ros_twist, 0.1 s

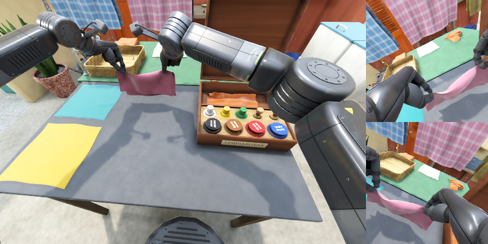R 650 131 981, 9 28 -96, 100 1 9, 0, tips 15 52 123, 15 66 125, 7 46 64, -10 43 56, -22 42 51. L 659 301 982, 9 -27 -96, -100 0 -9, 0, tips 15 -31 125, 19 -44 123, 6 -45 63, -10 -43 56, -22 -42 51. Base. Head 5 42. Camera 144 10 1282, 64 6 -77, 9 -100 -1

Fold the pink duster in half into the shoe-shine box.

right_twist: {linear: {x: -0.003, y: -0.044, z: 0.069}, angular: {x: 0.00, y: 0.00, z: 0.00}}
right_gripper: {position: 0.001}
right_thumb: {thumb_x: 0.000, thumb_y: 0.000, thumb_z: 0.000}
right_index: {index_x: 0.000, index_y: 0.000, index_z: 0.000}
right_middle: {middle_x: 0.000, middle_y: 0.000, middle_z: 0.000}
right_ring: {ring_x: 0.000, ring_y: 0.000, ring_z: 0.000}
right_little: {little_x: 0.000, little_y: 0.000, little_z: 0.000}
left_twist: {linear: {x: -0.002, y: -0.035, z: 0.069}, angular: {x: 0.00, y: 0.00, z: 0.00}}
left_gripper: {position: 0.000}
left_thumb: {thumb_x: 0.000, thumb_y: 0.000, thumb_z: 0.000}
left_index: {index_x: 0.000, index_y: 0.000, index_z: 0.000}
left_middle: {middle_x: 0.000, middle_y: 0.000, middle_z: 0.000}
left_ring: {ring_x: 0.000, ring_y: 0.000, ring_z: 0.000}
left_little: {little_x: 0.000, little_y: 0.000, little_z: 0.000}
cmd_vel: {linear: {x: 0.000, y: 0.000}, angular: {z: 0.00}}
head: {pan: 0.00, tilt: 0.00}
